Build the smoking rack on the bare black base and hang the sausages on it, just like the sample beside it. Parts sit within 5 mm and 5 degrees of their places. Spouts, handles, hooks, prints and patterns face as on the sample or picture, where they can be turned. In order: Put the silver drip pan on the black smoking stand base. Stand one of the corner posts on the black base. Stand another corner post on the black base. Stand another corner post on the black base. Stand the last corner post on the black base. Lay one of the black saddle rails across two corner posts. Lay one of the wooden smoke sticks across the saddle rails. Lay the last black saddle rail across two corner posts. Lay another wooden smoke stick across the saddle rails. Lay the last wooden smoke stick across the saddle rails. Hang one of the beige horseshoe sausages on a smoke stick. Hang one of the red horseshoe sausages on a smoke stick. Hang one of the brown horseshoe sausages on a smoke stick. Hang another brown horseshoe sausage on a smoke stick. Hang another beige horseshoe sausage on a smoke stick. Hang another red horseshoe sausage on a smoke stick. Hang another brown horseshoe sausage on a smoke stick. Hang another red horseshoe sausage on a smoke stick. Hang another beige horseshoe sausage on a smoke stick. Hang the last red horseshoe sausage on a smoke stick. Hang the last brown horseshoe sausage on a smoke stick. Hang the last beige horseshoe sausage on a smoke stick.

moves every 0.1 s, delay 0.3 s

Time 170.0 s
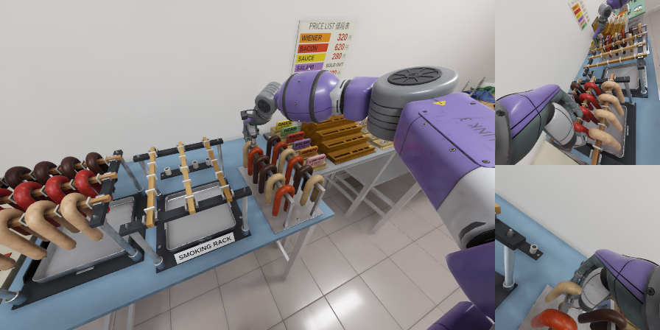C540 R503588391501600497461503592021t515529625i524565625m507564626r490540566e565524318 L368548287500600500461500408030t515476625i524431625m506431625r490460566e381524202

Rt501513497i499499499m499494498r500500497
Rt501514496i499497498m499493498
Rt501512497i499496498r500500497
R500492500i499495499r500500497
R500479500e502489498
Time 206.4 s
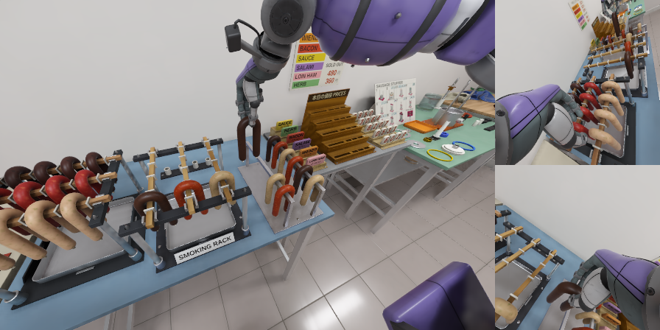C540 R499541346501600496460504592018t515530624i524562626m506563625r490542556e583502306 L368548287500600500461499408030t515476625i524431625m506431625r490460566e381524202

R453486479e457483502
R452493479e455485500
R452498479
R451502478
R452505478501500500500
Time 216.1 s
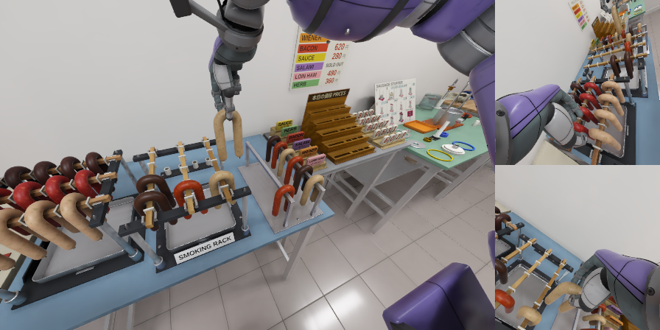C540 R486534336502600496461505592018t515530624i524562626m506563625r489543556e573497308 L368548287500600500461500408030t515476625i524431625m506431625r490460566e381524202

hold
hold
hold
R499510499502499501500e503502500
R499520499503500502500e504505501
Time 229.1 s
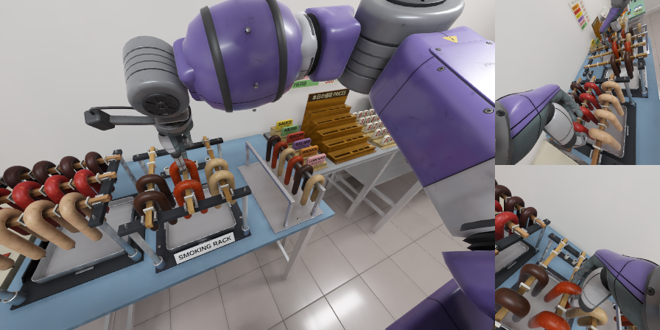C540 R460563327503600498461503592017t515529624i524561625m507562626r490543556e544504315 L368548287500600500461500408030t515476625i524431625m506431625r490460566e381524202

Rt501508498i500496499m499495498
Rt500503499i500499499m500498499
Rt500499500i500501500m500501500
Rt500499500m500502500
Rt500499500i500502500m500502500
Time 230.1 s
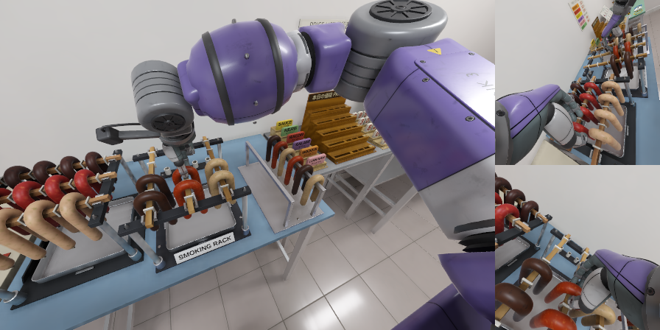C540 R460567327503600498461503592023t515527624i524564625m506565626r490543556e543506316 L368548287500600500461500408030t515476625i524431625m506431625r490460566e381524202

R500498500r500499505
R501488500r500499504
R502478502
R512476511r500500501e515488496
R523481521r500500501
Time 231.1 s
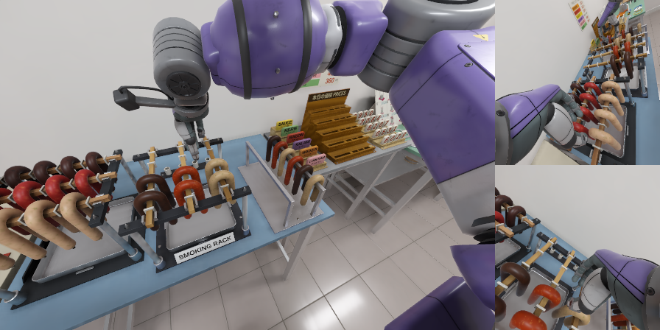C540 R469557336503600498461503592030t515524624i524569626m506570626r490540566e554503315 L368548287500600500461500408030t515476625i524431625m506431625r490460566e381524202

R534516538
R534516538499500500500
R534515538
R534514538
R535513538500501500500e512509497
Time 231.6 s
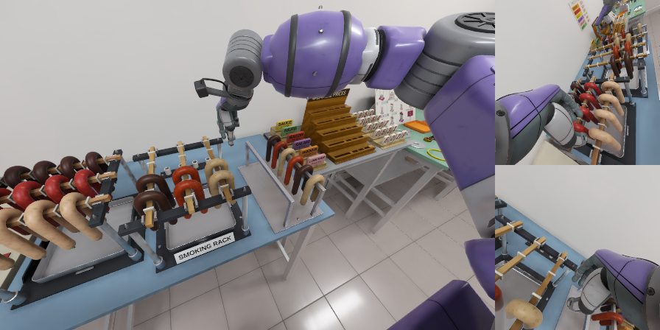C540 R486561354502600496462504592030t515524624i524569626m506570626r490540566e570510314 L368548287500600500461500408030t515476625i524431625m506431625r490460566e381524202

R535513538
R535511538
R536513539
R534513538500500501500
R534513537
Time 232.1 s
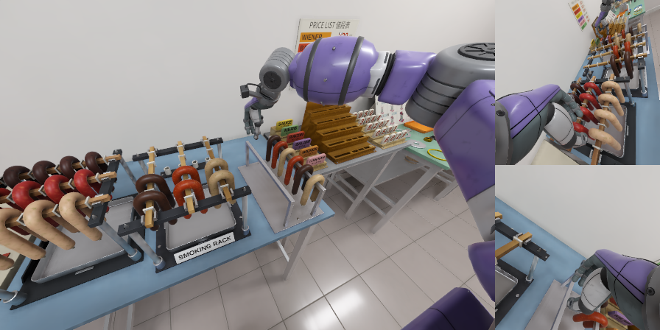C540 R506569377502600494462506593030t515524624i524569626m506570626r490540566e577516313 L368547287500600500461500408030t515476625i524431625m506431625r490460566e381524202

R531512534e490508504
R523512525e490507504
R513511514
R505507506
R502502502
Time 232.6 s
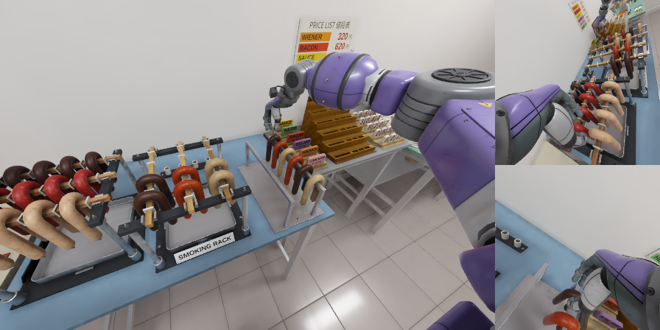C540 R525576397500600493462506592030t515524624i524569626m506570626r490540566e574523315 L368547287500600500461500408030t515476625i524431625m506431625r490460566e381524202

hold
hold
R500505500502499500500
R500510501504498500500
R500513500
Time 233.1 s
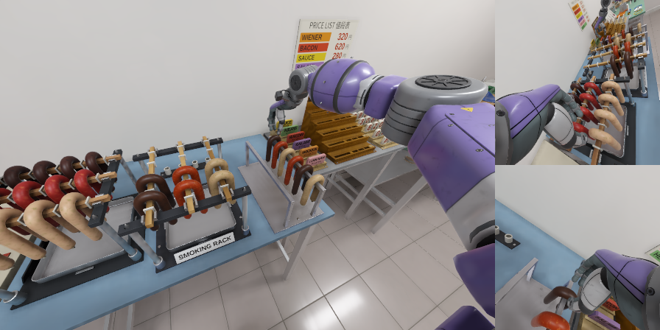C540 R528579401501600494462506593030t515524624i524569626m506570626r490540566e573526316 L368547287500600500461500408030t515476625i524431625m506431625r490460566e381524202

R500514500
R500514500
R499512500
R499508500
R500503500
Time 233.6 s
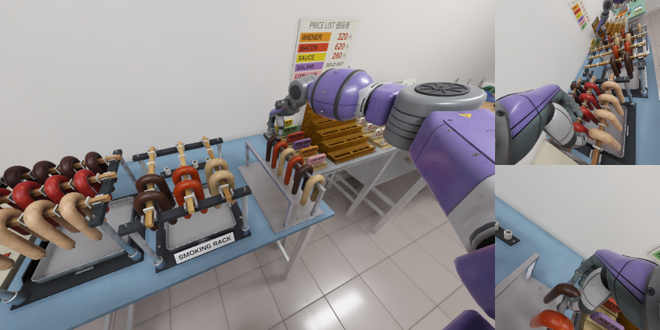C540 R528585401501600497461503592030t515524624i524569626m506570626r490540566e574528316 L368547287500600500461500408030t515476625i524431625m506431625r490460566e381524202

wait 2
Rt500504500i500494500m500494500
hold
Rt500504500i500494499m500494499
Rt500504500i500494499m500494499
Rt500501500i500495500m500494500
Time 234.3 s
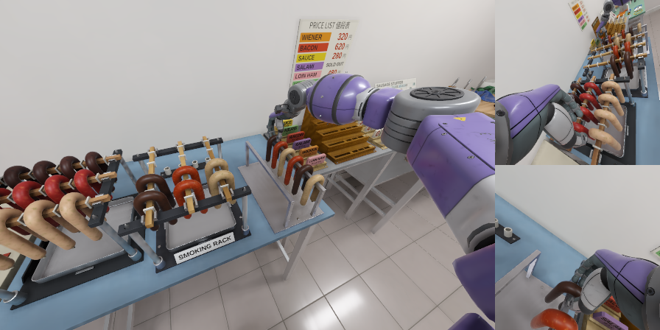C540 R528587401501600497461503592028t515525624i524568626m506569626r490540566e574530316 L368547287500600500461500408030t515476625i524431625m506431625r490460566e381524202

Ri499500500m500499500
Rt500507498i499500499m500499499r500500499
Rt501512497i499498499m500498498r500500497
R500492500i499496499m500496498
R500476500i499494499m500494498r500500497
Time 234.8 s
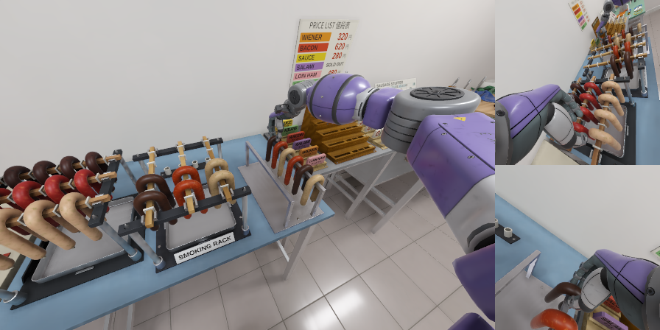C540 R528587401501600498461503592020t515527625i524561626m506561626r490540566e574530316 L368547287500600500461500408030t515476625i524431625m506431625r490460566e381524202

R500460500r500500497
R499450499e499478499
R499447500r500500497e496475498
R499449500
R493456495t500510497r500501497
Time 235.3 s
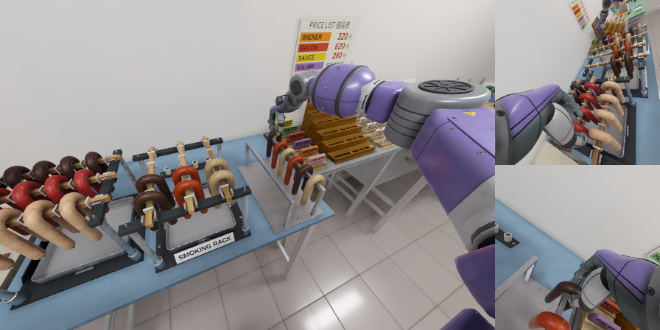C540 R528578401501600498461502592018t515529624i523562626m507562625r490540562e574526316 L368547287500600500461500408030t515476625i524431625m506431625r490460566e381524202

R481466485
R469471477
R462477472t501510498r500501498e498483496
R458480469e495483497
R458482469e491484498
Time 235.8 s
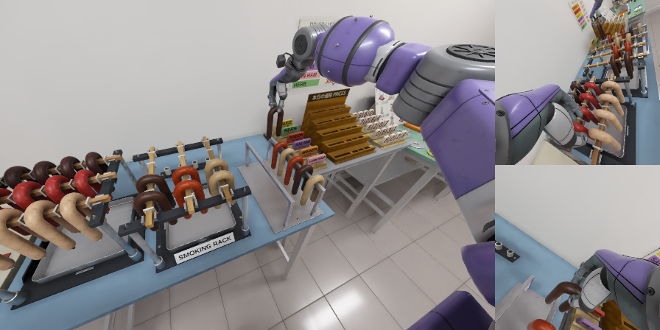C540 R524554399501600498461502592018t515529624i523562626m507562626r490541558e573516315 L368548287500600500461500408030t515476625i524431625m506431625r490460566e381524202

R458482469
R458483468500500500500
R459483469
R458484469e479484499
R457485469e476483498
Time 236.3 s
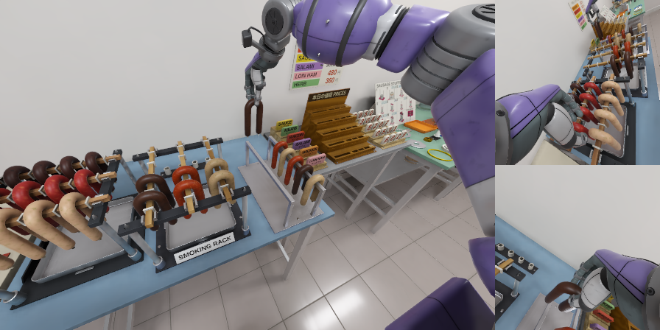C540 R503543382501600498461502592018t515529624i523562626m507562626r490542556e569507313 L368547287500600500461500408030t515476625i524431625m506431625r490460566e381524202

R456485468e472484498
R457487468e470486498
R456489467e468486497
R456493468e466488496
R456495468e465489494
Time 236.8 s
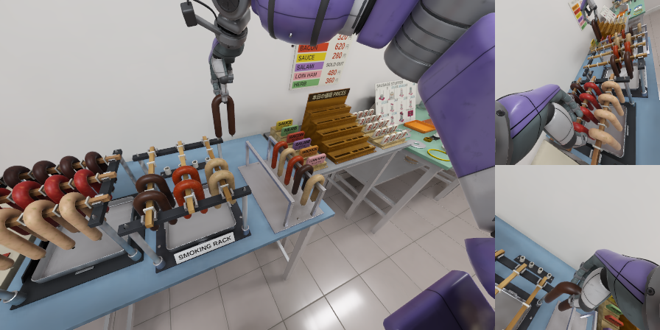C540 R480535365501600498461502592018t515529624i523562626m507562626r490542556e558499313 L368547287500600500461500408030t515476625i524431625m506431625r490460566e381524202

R455498467
R457501468
R456504467500500500500
R457506468
R465509474e468498489
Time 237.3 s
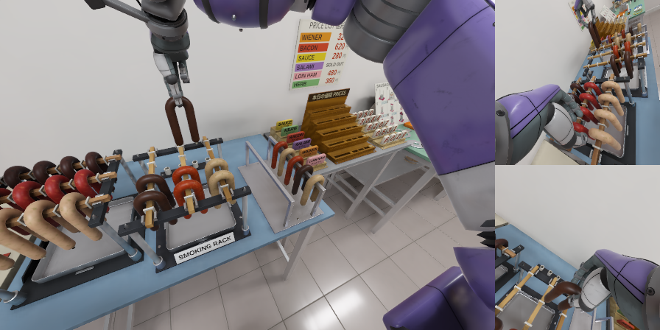C540 R457531347501600498461502592018t515529624i523562626m507562626r490542556e540493310 L368548287500600500461499408030t515476625i524431625m506431625r490460566e381524202

R477511482
R488508490
R496504497
hold
hold
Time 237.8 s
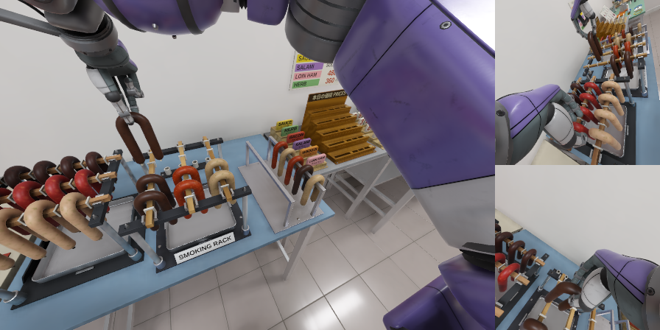C540 R437535332501600498461502592018t515529624i523562626m507562626r490542556e522492305 L368548287500600500461500408030t515476625i524431625m506431625r490460566e381524202

hold
R501517501500501500500
R501533502499502499500
R500539501
R500537500
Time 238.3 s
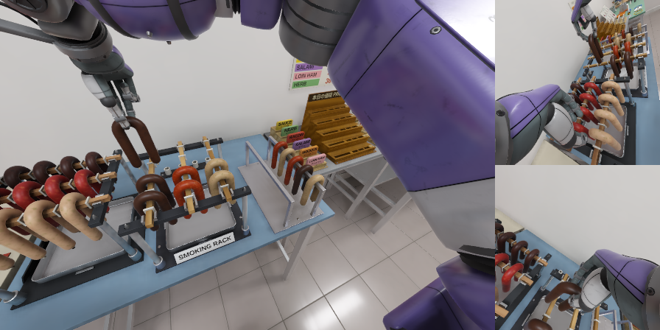C540 R436536331501600498461502592018t515529624i523562626m507562626r490542556e521493305 L368548287500600500461500408030t515476625i524431625m506431625r490460566e381524202

R500538500e500513506
R500539500e498513505
R500535499
R500528499
R500515500
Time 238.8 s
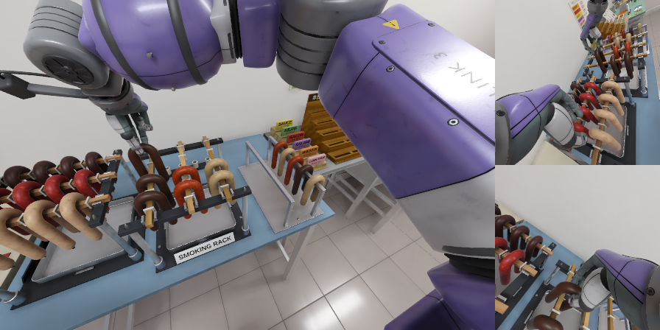C540 R436556332502600497463503593018t515529624i523562626m507562626r490542556e521500309 L368548287500600500461500408030t515476625i524431625m506431625r490460566e381524202

hold
hold
hold
Rt501508498i500497499m499495498r500501500
Rt500503499i500499499m500498499
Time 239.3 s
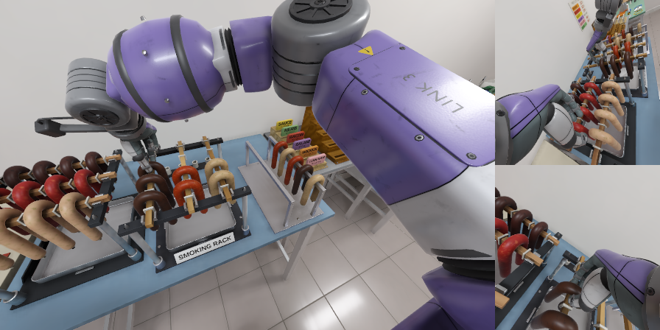C540 R436567332502600497463503593018t515529624i523562626m507562626r490542556e520505310 L368547287500600500461500408030t515476625i524431625m506431625r490460566e381524202

Rt500499500i500501500m500501500r500499500
Rt500499500i500501500m500502500r500499500
Rt500498500i500502500m500502500
Rt500498500i500503500m500502500
Rt500495500i500506500m500506500r500500502
Rt500497500m500505500r500499505
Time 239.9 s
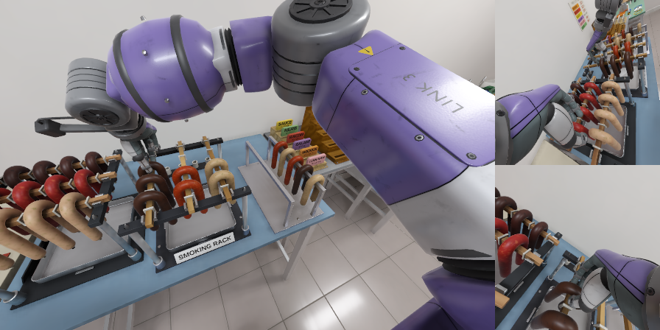C540 R436567332502600497463503593021t515528624i524563625m507564626r490542556e520505310 L368547287500600500461500408030t515476625i524431625m506431625r490460566e381524202

Rt500499500r500499506
Rr500499506
R500499500i500502500r500499505
R500489500
R502478502r500500502
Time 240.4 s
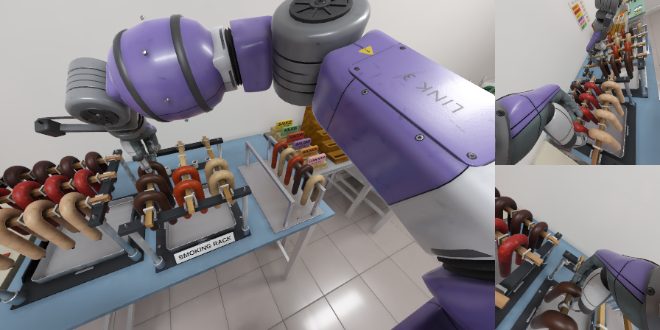C540 R436567332502600497463503593029t515525624i524568625m507569625r490541560e520505310 L368547287500600500461500408030t515476625i524431625m506431625r490460566e381524202

R513478508
R526486514i500499500e525491505
R537494521e536494508
R544499525e543498509
R547503527e547504509
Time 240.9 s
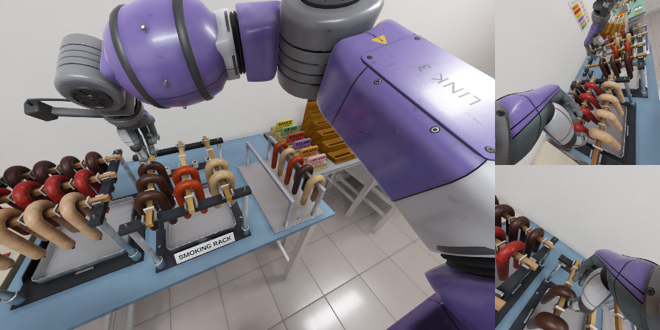C540 R439560333502600497463503593030t515524624i524570625m507569626r490540566e523503310 L368547287500600500461500408030t515476625i524431625m506431625r490460566e381524202

R547505526499499500500e545504506
R546506526
R547506527
R546508527499498499500
R545509527e536510498
